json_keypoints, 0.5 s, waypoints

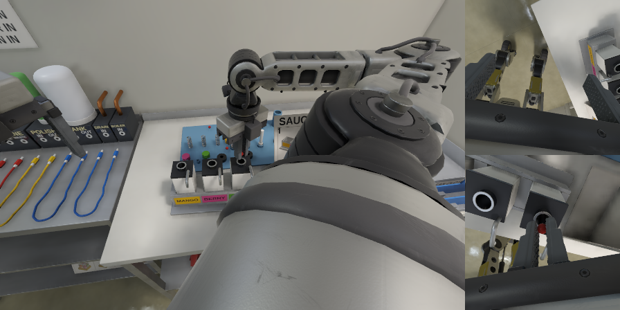R 233 -388 190, 1 -1 -100, -39 -92 0, 11. L 396 -78 335, 0 0 -100, 0 -100 0, 110. Base. Head -61 46. Camera 79 -70 541, 34 -61 -72, -87 -49 0
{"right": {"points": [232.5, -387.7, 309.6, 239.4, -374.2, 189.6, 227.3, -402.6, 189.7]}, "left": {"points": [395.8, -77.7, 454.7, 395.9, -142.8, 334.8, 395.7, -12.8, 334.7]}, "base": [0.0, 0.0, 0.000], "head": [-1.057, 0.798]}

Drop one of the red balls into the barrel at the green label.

{"right": {"points": [231.3, -387.9, 296.1, 236.5, -375.3, 176.1, 225.8, -400.8, 176.1]}, "left": {"points": [396.0, -77.8, 454.6, 396.2, -142.9, 334.6, 396.0, -12.9, 334.6]}}
